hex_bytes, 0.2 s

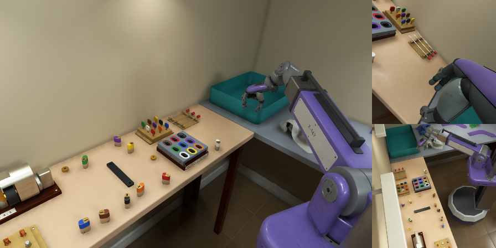R 343 516 999, 3 100 3, -83 0 56, 42, tips 15 17 122, 24 75 123, 6 72 123, -8 31 79, -18 32 71. Base. Camera 684, 4 54 84, 100 -8 0

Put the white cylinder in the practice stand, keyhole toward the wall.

9C088E8EC7E77CC633A4180183D8018008008008007EC800800800800800800800800800800
